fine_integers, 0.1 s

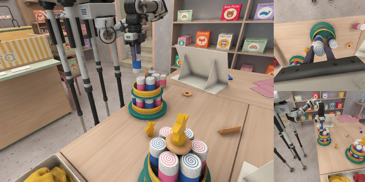R 561 -102 1070, 0 0 -100, -14 99 0, 33. Base. Camera 1027 -643 1274, -58 66 -49, 77 63 -6
56108,-10156,106960,2280,-31299,-24,3311,0,0,0

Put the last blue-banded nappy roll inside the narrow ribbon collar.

56108,-10155,106060,2283,-31297,-21,3045,-6,-16,0
